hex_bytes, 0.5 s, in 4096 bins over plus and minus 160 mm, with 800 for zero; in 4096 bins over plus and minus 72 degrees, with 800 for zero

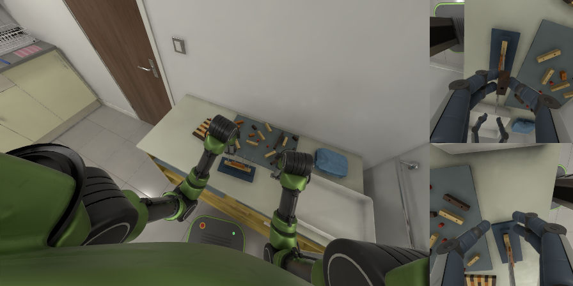R 294 645 261, 0 100 0, -46 0 -89, 34, tips 0 -26 146, 12 25 147, -12 25 147. L 81 592 347, 15 99 -7, 31 2 95, 12, tips 0 17 145, 12 -11 147, -12 -13 146. Base. Camera 801, 0 84 54, 100 0 0

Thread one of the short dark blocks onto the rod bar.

800800800800800800B9F8008008008008008008008008007A18097C07F678B7E7FFF800800800800800800800800800800800800
